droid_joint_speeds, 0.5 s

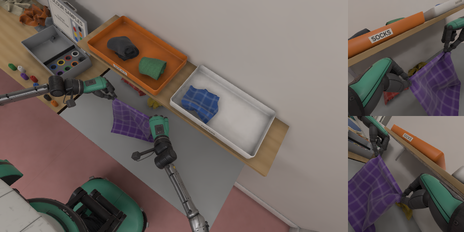R joints 95 48 -94 110 45 -23 43, 566 3 202, 35 35 -87, 59 64 49, 0, tips 15 39 125, 17 53 126, 7 45 63, -10 43 56, -22 41 51. L joints 50 77 -43 115 84 -29 15, 549 218 212, 26 -42 -87, -86 30 -40, 0, tips 16 -40 125, 17 -52 126, 7 -45 62, -10 -43 56, -22 -42 51. Torso joints 220. Base. Camera 322 -179 978, 38 15 -91, 58 -81 11

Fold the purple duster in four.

[-0.35, -0.13, 0.23, -0.30, -0.41, 0.25, 0.13, 1.00, 0.000, 0.000, 0.000, 0.000, 0.000, 0.000, 0.000, 0.000, 0.000, 0.000, 0.000, 0.000, 0.000, 0.000, 0.000, -0.08, -0.02, -0.02, 0.07, -0.63, 0.03, 0.62, 1.00, 0.000, 0.000, 0.000, 0.000, 0.000, 0.000, 0.000, 0.000, 0.000, 0.000, 0.000, 0.000, 0.000, 0.000, 0.000, 0.000, 0.000, 0.000, 0.000]
